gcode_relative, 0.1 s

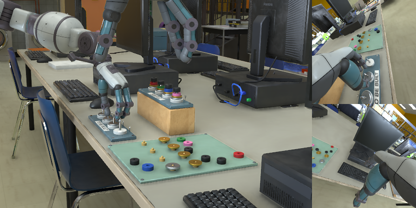R 585 -420 342, 0 0 -100, 100 0 0, 119, tips 21 -14 152, 30 130 154, 6 130 155. L 604 275 57, 0 1 -100, -62 78 1, 38, tips 21 -28 153, 34 -87 154, 9 -86 155. Base. Camera 459 -1159 428, 19 95 -23, 98 -20 1

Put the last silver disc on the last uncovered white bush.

T2 G91 G1 X3.5 Y-11.1 Z14.6 A0.0 B0.0 C0.0 S41.3
